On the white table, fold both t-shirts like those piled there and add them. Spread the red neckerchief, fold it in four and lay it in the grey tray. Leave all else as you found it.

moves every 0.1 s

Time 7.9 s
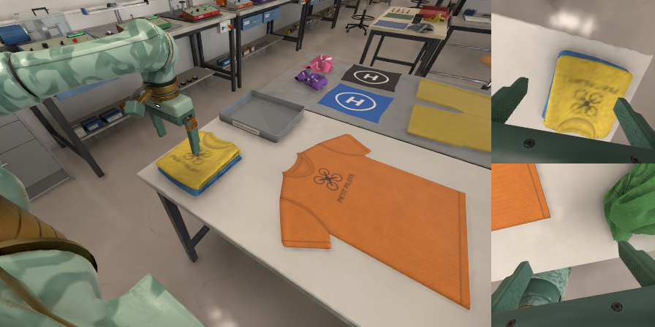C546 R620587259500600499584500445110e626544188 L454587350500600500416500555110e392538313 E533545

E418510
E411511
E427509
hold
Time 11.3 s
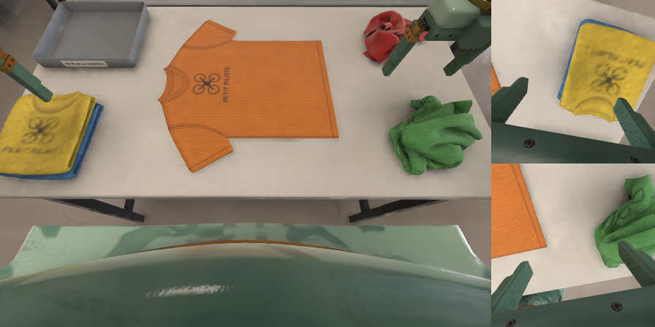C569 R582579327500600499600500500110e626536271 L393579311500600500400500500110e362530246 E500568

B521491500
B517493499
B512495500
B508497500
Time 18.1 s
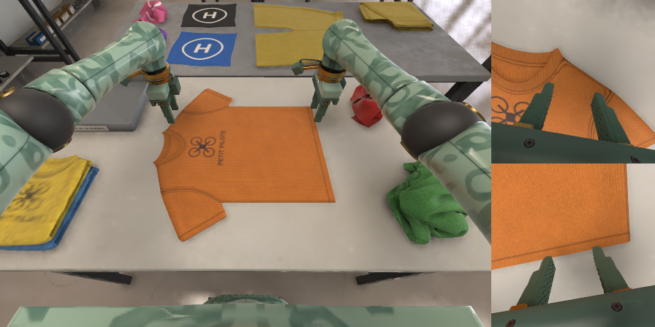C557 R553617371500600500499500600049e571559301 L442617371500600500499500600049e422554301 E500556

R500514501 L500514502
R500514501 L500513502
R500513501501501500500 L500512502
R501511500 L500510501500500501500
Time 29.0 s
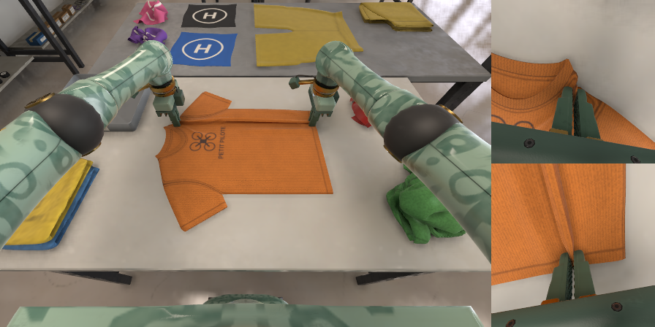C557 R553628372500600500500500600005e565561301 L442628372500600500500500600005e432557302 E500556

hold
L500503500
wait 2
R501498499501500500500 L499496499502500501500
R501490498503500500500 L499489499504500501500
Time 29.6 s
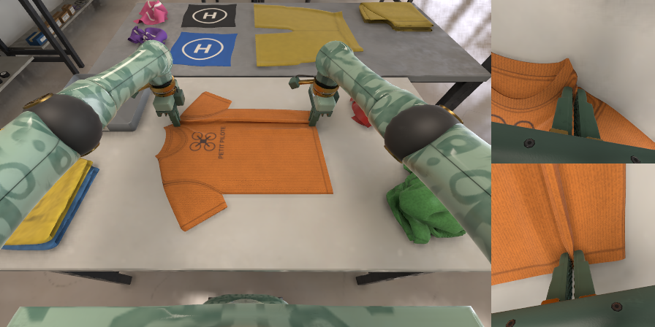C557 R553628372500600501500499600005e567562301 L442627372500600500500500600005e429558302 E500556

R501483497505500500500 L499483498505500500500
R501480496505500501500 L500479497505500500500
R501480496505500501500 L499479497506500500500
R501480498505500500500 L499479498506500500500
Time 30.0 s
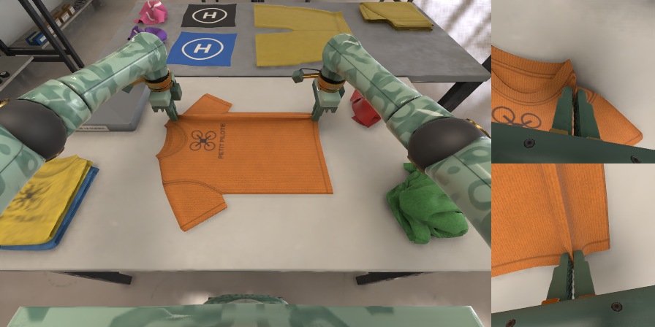C557 R554621371500600507500493600005e577565298 L442620371499600507500493600005e417558299 E500556

R501478499506500500500 L499479499506500500500
R501477500506500500500 L500477500506500500500
R500477501506500500500 L500476501506500500500
R500476502506500500500 L500476502506500500500
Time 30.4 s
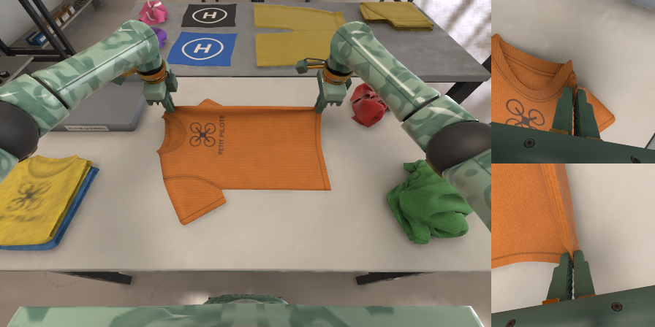C557 R554611371500599517500483599005e583565296 L442610371499598518500482598005e409555297 E500556

R500474501507500500500 L500475502506500500500
R500474501507500500500 L500474501507500500500
R501474502507500500500 L500473501507500500500
R500473502507500500500 L500473502507500499500
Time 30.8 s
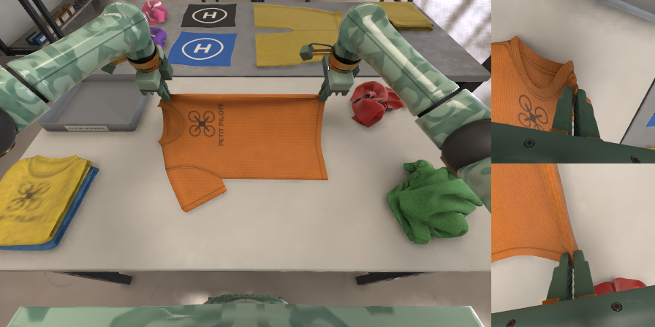C557 R554600372500596527500473596005e588562295 L442599372499596527500473596005e404552296 E500556

R501473502507500500500 L500473503508500499500
R501472502507500500500 L500472502508500500500
R500471502508500500500 L500472502508500501500
R500472502508500500500 L500471502507500500500
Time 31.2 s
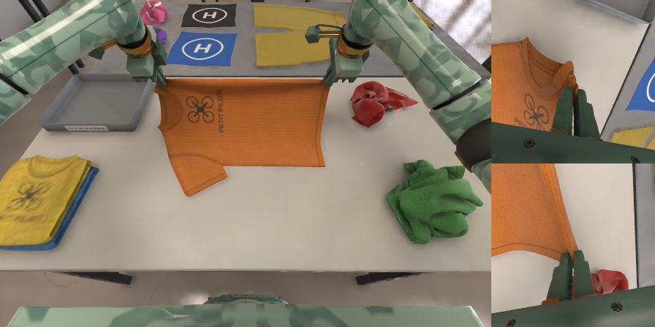C557 R554589373500593538500462593005e591559294 L442588373499592538500462592005e400548294 E500556

R500472502508500500500 L500471502507500500500
R500471502508500500500 L500471503508500500500
R500471502507500500500 L500471503508500500500
R500472502506500500500 L500472502507500500500e494487498
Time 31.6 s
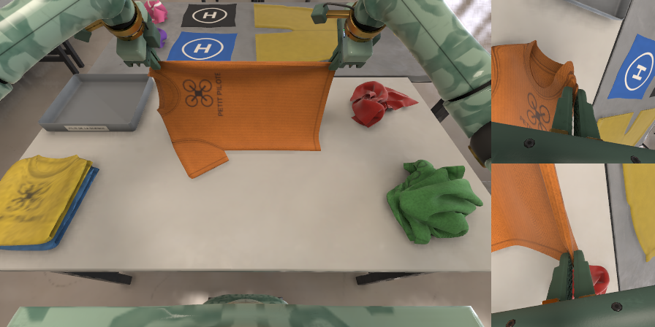C557 R554577374500588548500452588005e594556294 L442576374499588548499452588005e398544293 E500556

R500471503506500500500 L500472502506500500500
R500471503506500500500 L500472502505500500500
R500472503505500500500 L500472503505500500500
R500473503505500500500 L500472503505500500500
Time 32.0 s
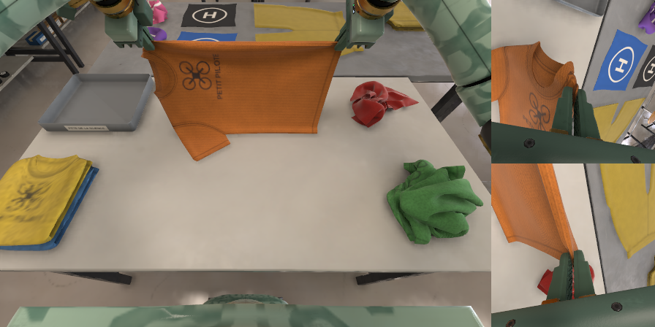C557 R554565375500584555500445584005e594552295 L442564376500584555499445584005e397539293 E500556

R500474503505500500495 L500474503505500500500
R500474503505500500500 L500474504505500500500
R500473504505500500500 L500474504505500500500
R500474504505500500500 L500474504505500500500
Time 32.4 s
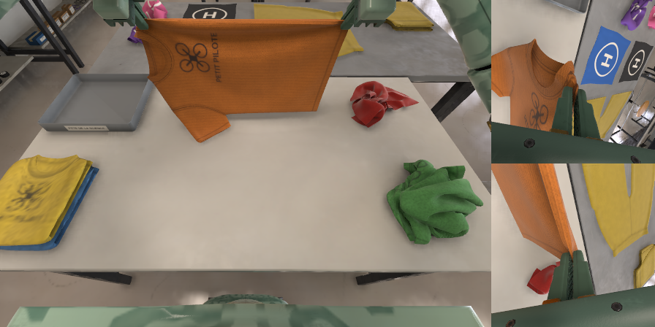C557 R554554377500580560500440580003e594547297 L442553377500580561500439580005e397535294 E500556

R500475504505500500500 L500475504505500501500
R501477504505500500500 L500477504504500501500
R501477504505500500500 L500477504504500500500
R501478504504500500500 L500478504504500500500
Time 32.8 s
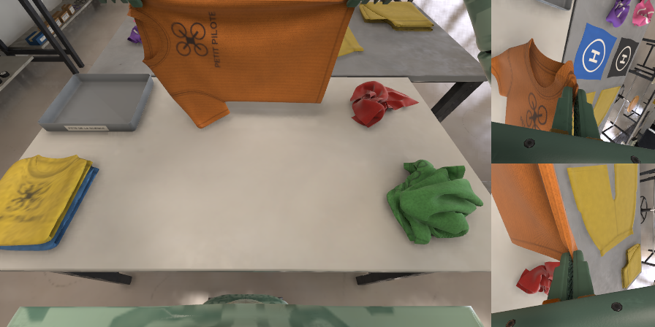C557 R554545379499576565500435576003e593543298 L442544379499576565500435576005e399531294 E500556

R500478504504501500500 L500478504505500500500
R500480504504501500500 L500480504504500500500
R500481503504500500500 L500481504504500500500
R500482503504500500500 L500482503503500500500
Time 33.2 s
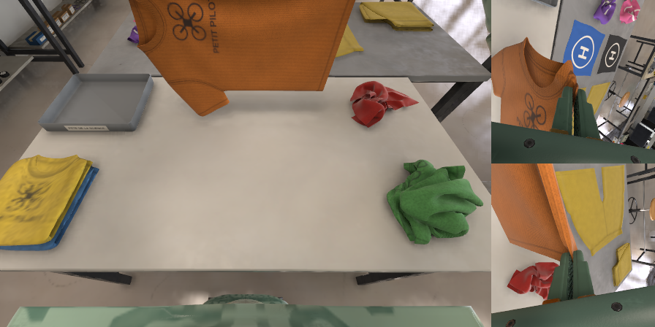C557 R554536381500572569500431572003e591539299 L442535381499572569500431572005e400528295 E500556

R500488502 L500489501502500500500
R500495500 L500495500
hold
hold
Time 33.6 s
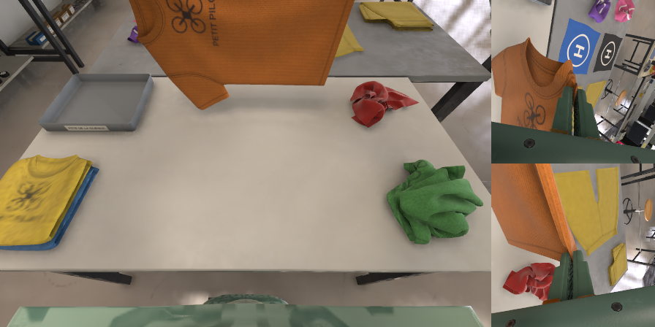C557 R554533382500571570500430571003e591538299 L442532382499571571500429571005e401527295 E500556

hold
hold
L499499499
hold
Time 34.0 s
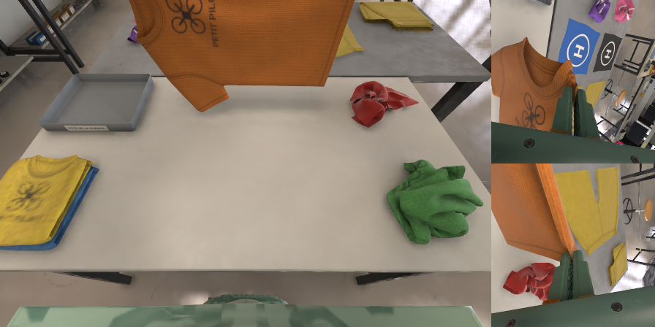C557 R554533382500571570500430571003e591538299 L442532382499571571500429571005e401527295 E500556

hold
L500499498
hold
L500499499
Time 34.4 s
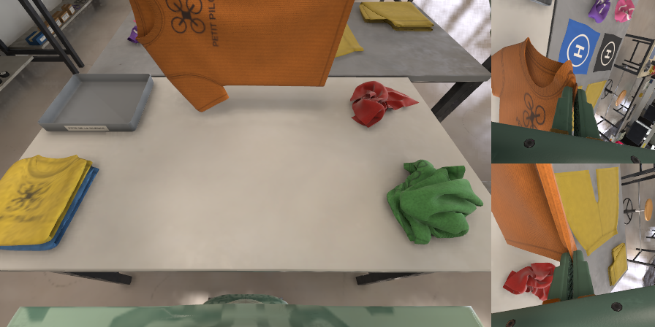C557 R554533382500571570500430571003e591538299 L442532382499571571500429571005e400527295 E500556

hold
hold
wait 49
R500504495 L499504495
R500509491499500500500 L499509491499500500500
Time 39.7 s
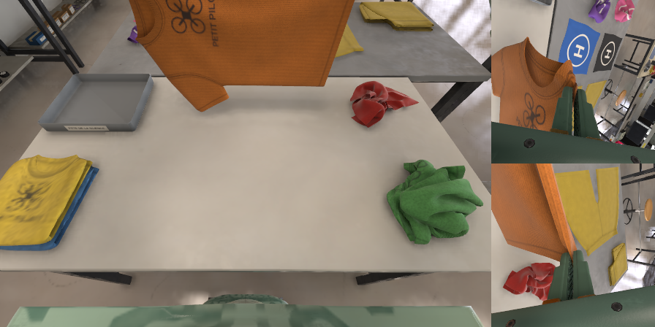C557 R554534381500571570501430571003e591538299 L442533381499571571500429571005e400527294 E500556

R500512489498499499500 L499512489498500500500
R500512489498499499500 L500512489497500500500
R500513489498500500500 L499513489
R500512488498500500500 L500513489498500500500
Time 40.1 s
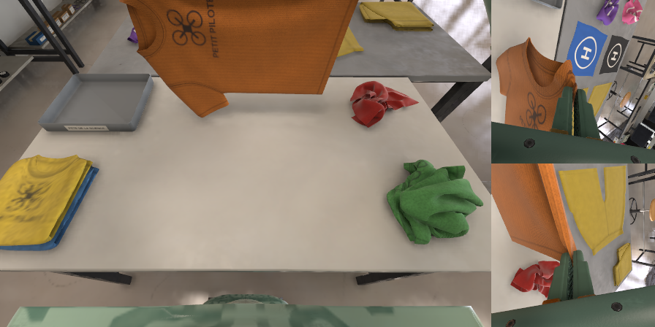C557 R554539377500573569499431573003e594542297 L442538377499573569500431573005e397530293 E500556

R499513487497500500500 L500513488497500500500
R500513487497500500500 L500514487497500500500
R500514487497500500500 L499514486497500500500
R500514486 L499513486
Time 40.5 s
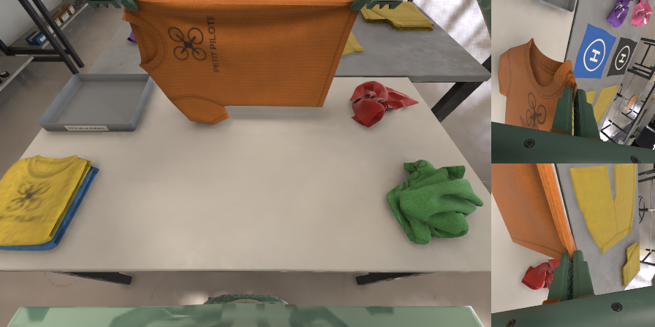C557 R554545372500576566500434576003e597544295 L442544372499575566500434575005e393532291 E500556

R501514485498500500500 L500513485497500500500
R501514484497500500500 L500515485497500500500
R500514485497500500500 L500515485497500500500
R499514484497500500500 L500515484497500500500
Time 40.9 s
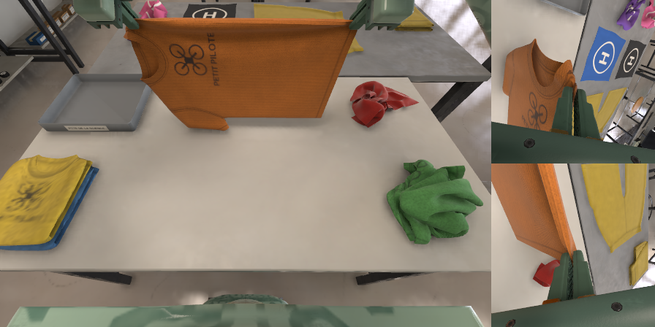C557 R554551366500578563500437578003e601547292 L442551366500578563500437578005e390534288 E500556

R500515484497500500500 L500514483497500500500
R501515483496500500500 L500515483497500500500
R501515483496500500500 L500515483496500500500
R501516483497500500500 L500515483496500500500
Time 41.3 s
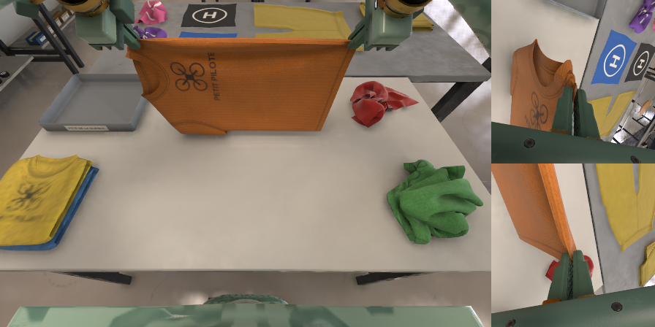C557 R554557360500580560500440580003e605549289 L442556360500580560500440580005e387536286 E500556

R500516483497500499500 L500515483497500500500
R500516483497500500500 L500516482497500500500
R500516482497500500500 L500516482497500500500
R501517482496500500500 L500516482496500500500
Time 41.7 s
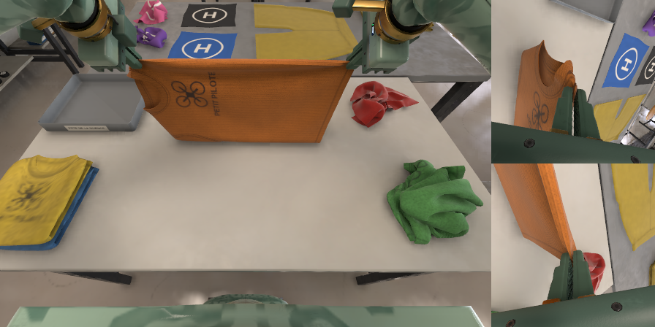C557 R554565352500583556500444583003e609551286 L442564352500583556500444583005e384538283 E500556

R501516482496500500500e506507493 L500517482496500500500
R501517482496500500500 L499517482496500500500
R500518482496500500500 L500517482496500500500
R500517482495500499500 L500517482495500500500
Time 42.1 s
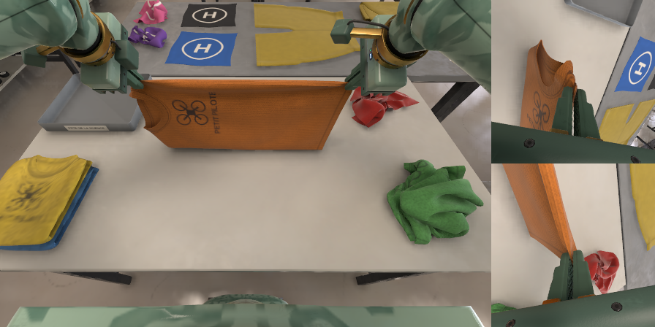C557 R554571345500585552500448585003e611554283 L442570345500585552500448585005e381540280 E500556

R500517482495500500500 L500518481495500501500
R500517482495500500500 L500518481495500500500
R501518481495500500500 L500517481495500500500
R501518481495500500500 L500517482495500500500
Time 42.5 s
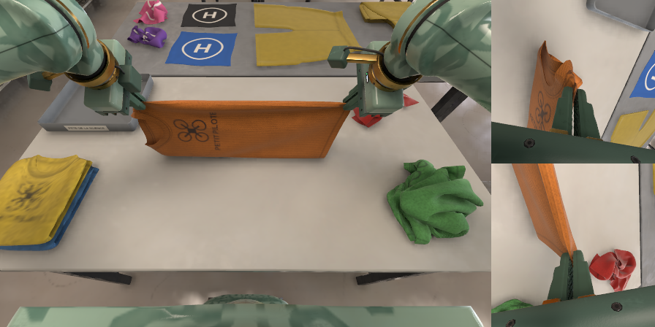C557 R554580337500589546500454589003e614555279 L442579337500589545500455589005e379542278 E500556

R500518481495500500500 L500518482496500500500
R500518482495500500500 L500518482496500500500
R500517482495500500500 L500517481495500500500
R500517481495500500500 L500517481495500500500
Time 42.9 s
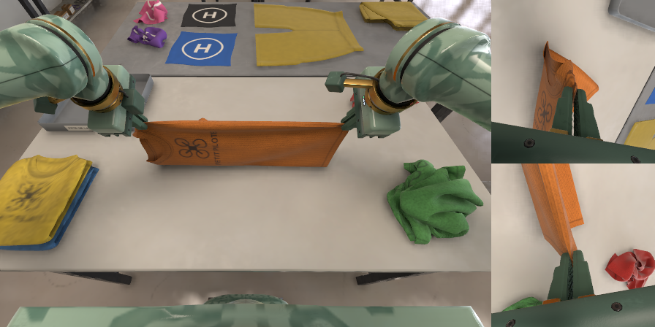C557 R554587329500592539500461592003e616557276 L442586329500592540500460592005e378544276 E500556

R501517482495500499500 L500517482495500500500
R501517482495500499500 L500517482495500500500
R500517482495500500500 L500517482495500500500
R500517482496500500500 L500517482496500501500
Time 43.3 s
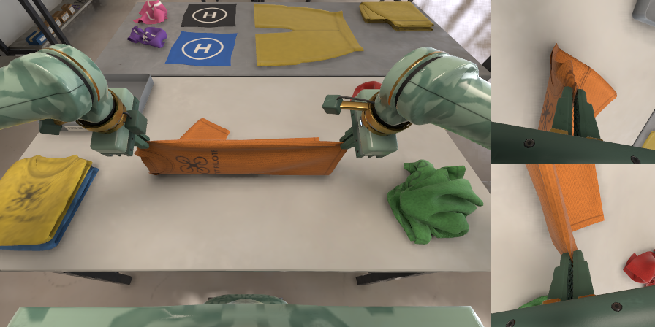C557 R554594322500594534499466594003e618559273 L442593322500594534500466594005e376546273 E500556

R500517483496500500500 L500517482496500501500
R500517483495500500500e502509492 L500517483496500500500
R501516483 L499517484496500500500
R501516484498500500500 L500516484
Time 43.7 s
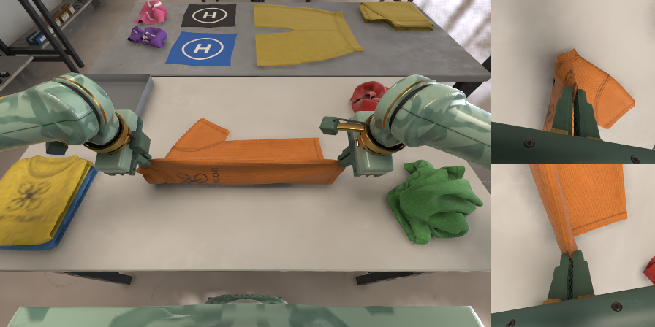C557 R554602314500596528500472596003e619563270 L442601315500596528500472596005e375549272 E500556

R500516484498500500500 L500516484
R500516485498500500500 L500516485499500500500
R500516485498500500500 L499516485498500500500
R500516485 L500515485
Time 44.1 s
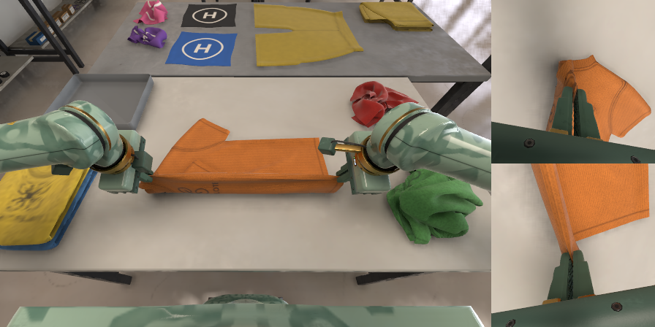C557 R554608309500596526499474596003e620566266 L442607309500596527500473596005e374552269 E500556

R500515486 L500515485499500500500
R501515486499500500500 L500515486
R501514486498500500500 L500514486498500500500
R500514486 L500514486
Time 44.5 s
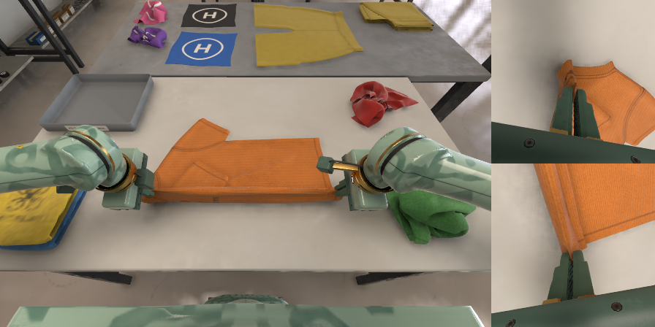C557 R554615303500597525500475597003e621568262 L442614303500597525500475597005e374555267 E500556

R500513487 L499514487
R500513486499500500500 L499513487499500500500
R500512486 L500512486
R501512487499500500500 L501511486
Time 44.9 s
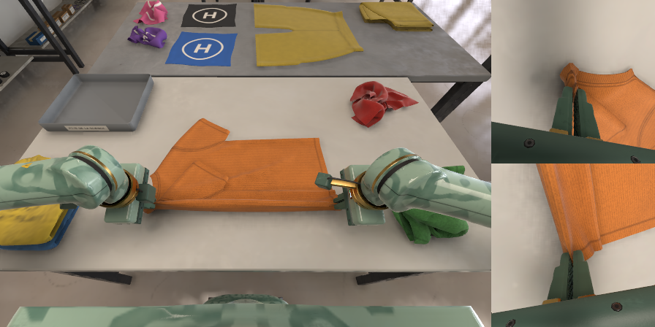C557 R554621297500597524499476597003e622570259 L442620297500597523500477597005e373558264 E500556

R501511488 L500511487
R500510487 L500511488
R500510487 L500510488
R500509489 L500508488
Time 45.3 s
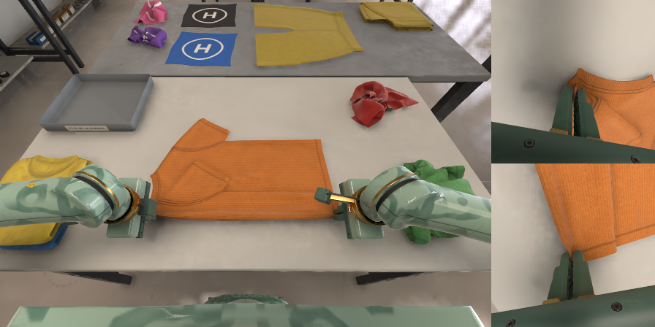C557 R554625292500597523499477597003e623572255 L442624292500597523500477597005e373561262 E500556

R500505493 L499505492
hold
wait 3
L500500500
L500500501
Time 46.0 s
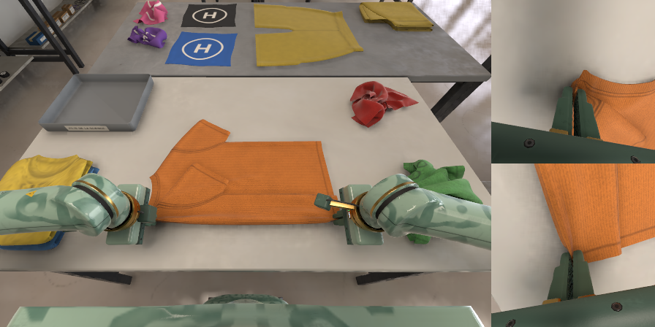C557 R554627290500597523499477597003e623572254 L442626290500597523500477597005e373561261 E500556

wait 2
L500500500
hold
R500500499499500500519 L500500500500500500518
L500499499499500501500
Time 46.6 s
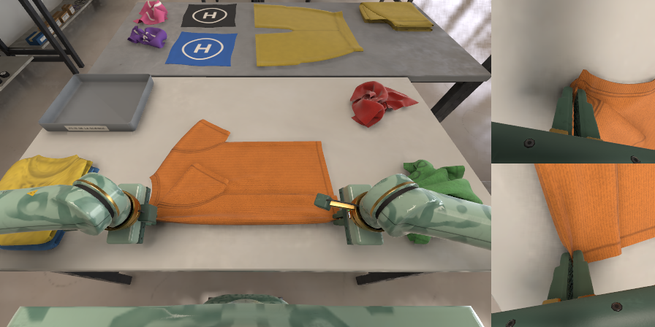C557 R554627290500597523499477597003e623572254 L442626290500597523500477597005e373561261 E500556

R499499500499500500516 L500498499499499501510
R499498500
L500499500500500500500
hold
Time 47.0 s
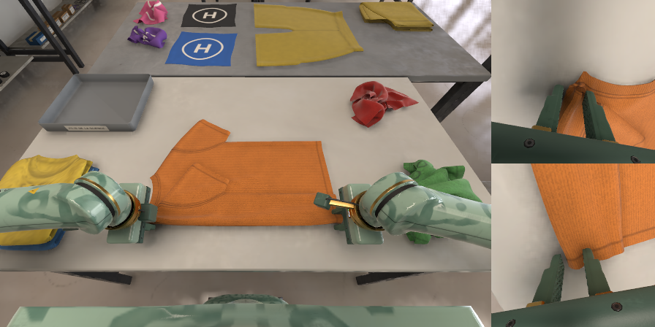C557 R554626290500598522499478598026e623572255 L442626290499598522499478598026e373561262 E500556

hold
R500493499499500500505 L500490499499500500505
R500485499498500500510 L501481499497500499510
R500482500497500500500 L501479500496500499500
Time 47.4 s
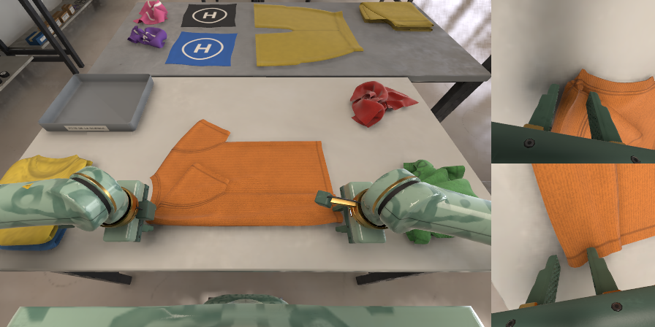C557 R554624290500598521499479598036e623571256 L442622290500598521499479598036e373559262 E500556

R500483501497500499500 L501481501495500500500
R500484502496500499500 L501482503496500500500
R500485503496500500503 L502482507497500500500
R500486507496500500500 L503484512497500500500
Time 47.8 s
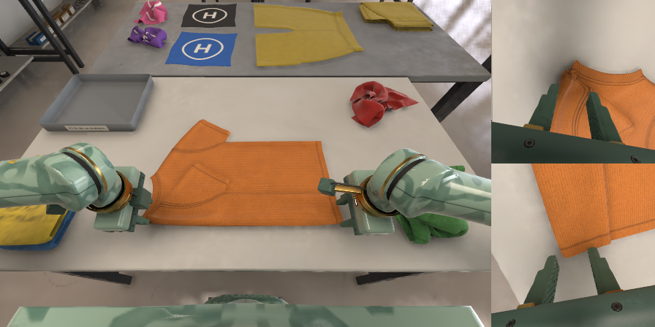C557 R554617291500599516499484599039e623568260 L443614291500599515499485599036e373555265 E500556

R500487511496500500500 L505485518496500500504
R499486516496500500500 L507485524495500500500
R500487519496500500500 L508486528496500500500
R500487522496500500500 L509487531496500499500
